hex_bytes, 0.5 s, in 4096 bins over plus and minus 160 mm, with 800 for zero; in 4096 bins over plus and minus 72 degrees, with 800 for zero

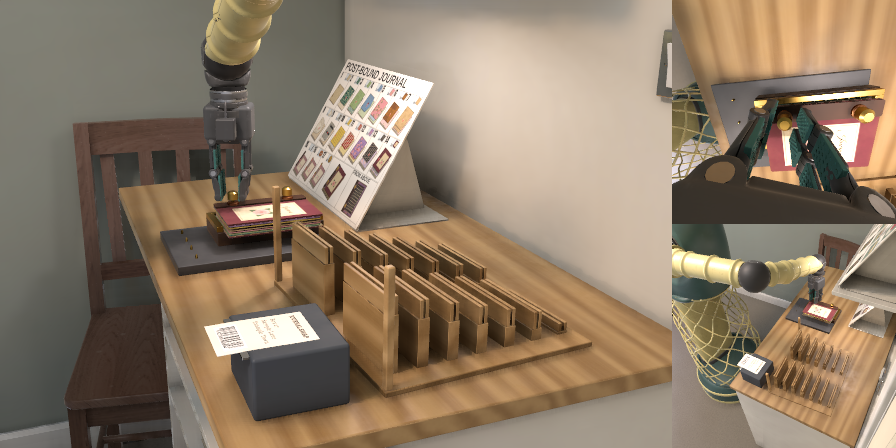R -184 366 1311, -1 100 0, 100 1 -3, 28. Base. Camera 463, 0 31 95, 100 0 0

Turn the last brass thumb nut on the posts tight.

8138038017F27F41E4BFD800800800
